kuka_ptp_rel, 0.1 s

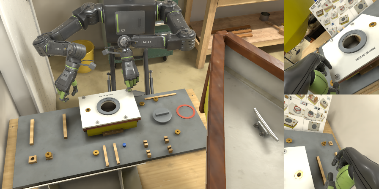R joints 76 48 -60 100 45 -104 75, 554 -308 189, 0 0 -100, 78 -63 0, 10, tips 17 29 107, 17 65 108, 6 43 74, -10 40 66, -21 39 59. L joints 93 10 -92 107 56 -98 104, 446 -40 141, 0 1 -100, -99 -15 0, 25, tips 18 -20 117, 16 -77 121, 7 -43 74, -10 -40 66, -21 -39 60. Torso joints 377. Base. Camera 1475 -74 1095, -71 7 -70, 10 100 1

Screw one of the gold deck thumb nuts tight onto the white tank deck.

R: GRIP(10.0)
L: GRIP(68.3)
L: SET_thumb({thumb_x -1.0, thumb_y 7.1, thumb_z -0.6})
L: SET_index({index_x -0.1, index_y -3.8, index_z -0.6})
